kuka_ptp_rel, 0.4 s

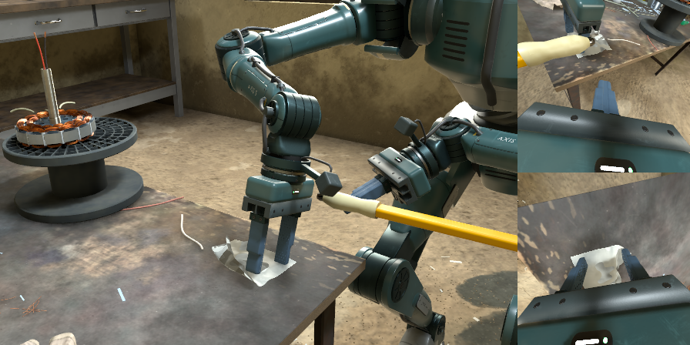R joints 75 37 -87 93 63 -76 -32, 544 -167 25, 29 -1 -96, 96 1 29, 63. L joints 65 9 -108 118 -7 -75 89, 360 -137 47, 69 -57 -44, -64 -77 -1, 0. Torso joints 124. Camera 1075 221 432, -74 -56 -38, -60 80 -2

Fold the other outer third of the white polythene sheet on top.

R: PTP_REL {A1 3.92, A2 -2.32, A3 2.77, A4 -7.24, A5 11.90, A6 -8.50, A7 -7.82}
R: GRIP(70.2)
L: PTP_REL {A1 -0.01, A2 -0.04, A3 -0.01, A4 0.02, A5 -0.02, A6 -0.06, A7 -0.01}
L: GRIP(0.5)
